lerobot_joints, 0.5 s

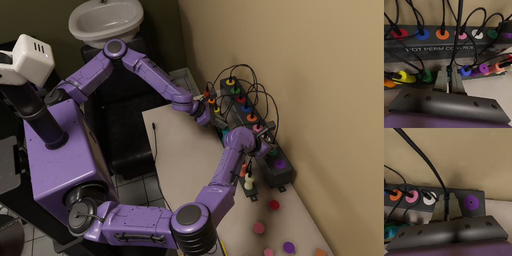R joints 112 43 59 93 51 52 47, 688 -207 147, 71 5 -71, 9 -100 1, 11. L joints 104 26 69 100 42 55 53, 607 -6 123, 64 -30 -71, -42 -91 0, 11. Torso joints 752. Base. Camera 240 -655 1006, 22 60 -77, 89 -45 -10
{"right_j1.pos": 111.9, "right_j2.pos": 42.7, "right_j3.pos": 59.3, "right_j4.pos": 93.4, "right_j5.pos": 51.4, "right_j6.pos": 51.6, "right_j7.pos": 47.2, "right_grip.pos": 12, "left_j1.pos": 103.7, "left_j2.pos": 26.3, "left_j3.pos": 68.9, "left_j4.pos": 100.2, "left_j5.pos": 42.2, "left_j6.pos": 54.7, "left_j7.pos": 53.4, "left_grip.pos": 12, "t1.pos": 751.5, "forward.pos": 0.0, "left.pos": 0.0, "turn_left.pos": 0.0}

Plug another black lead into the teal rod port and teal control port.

{"right_j1.pos": 109.1, "right_j2.pos": 40.8, "right_j3.pos": 58.6, "right_j4.pos": 90.3, "right_j5.pos": 52.2, "right_j6.pos": 50.4, "right_j7.pos": 46.4, "right_grip.pos": 0, "left_j1.pos": 100.8, "left_j2.pos": 25.4, "left_j3.pos": 68.4, "left_j4.pos": 97.4, "left_j5.pos": 42.5, "left_j6.pos": 52.5, "left_j7.pos": 53.4, "left_grip.pos": 0, "t1.pos": 751.4, "forward.pos": 0.0, "left.pos": 0.0, "turn_left.pos": 0.0}
